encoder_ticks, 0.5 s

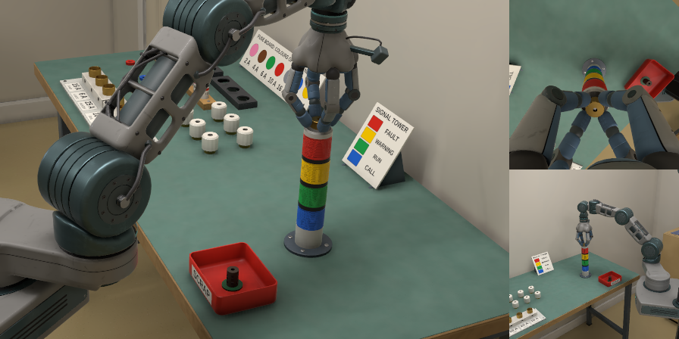R joints 76 -59 40 50 -18 90 -131, 562 -281 259, -1 0 -100, -66 75 0, 23, tips 0 -20 157, 22 0 158, 0 22 157, -20 0 157. Torso joints 596. Base. Camera -675 -788 852, 79 40 -47, 47 -88 5
2917,1374,2502,2621,1847,3074,559,23,0,-20,157,22,0,158,0,22,157,-20,0,157,596,0,0,2048

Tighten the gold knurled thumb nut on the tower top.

2824,1464,2413,2767,2006,3014,1158,6,0,4,143,-15,0,134,0,-14,135,11,0,136,596,0,0,2048
